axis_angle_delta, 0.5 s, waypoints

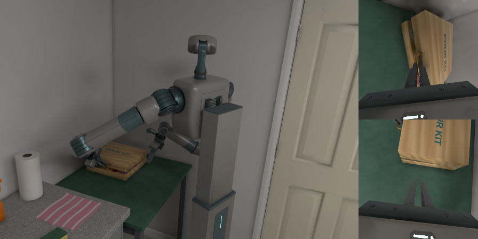R 411 19 140, 34 14 -93, 39 -92 0, 16. L 616 238 95, 27 -65 -71, 29 -65 71, 8. Base. Camera -942 1209 1073, 64 -69 -34, -71 -70 6

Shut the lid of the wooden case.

right position: 0.0 0.0 0.0
left position: -0.2 0.0 -0.9; rotation: 0.49 0.61 -0.62 0.4; gripper: 0.5
base: 0.0 0.0 0.0
